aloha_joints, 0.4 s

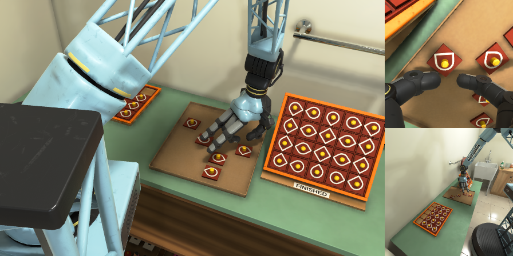R joints 50 46 16 110 -18 30 -139, 541 -359 49, -3 7 -100, -43 90 8, 22, tips 0 -24 158, 30 124 157, 0 22 160, -30 122 160. Torso joints 538. Camera -283 -245 772, 76 4 -64, 9 -100 4
[0.874, 0.800, 0.271, 1.919, -0.309, 0.531, -2.420, 0.15, 0.000, -0.024, 0.158, 0.030, 0.124, 0.157, 0.000, 0.022, 0.160, -0.030, 0.122, 0.160, 0.538]

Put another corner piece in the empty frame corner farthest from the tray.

[0.886, 0.811, 0.264, 1.912, -0.318, 0.527, -2.430, 0.15, 0.000, -0.024, 0.158, 0.030, 0.124, 0.157, 0.000, 0.022, 0.160, -0.030, 0.125, 0.156, 0.538]
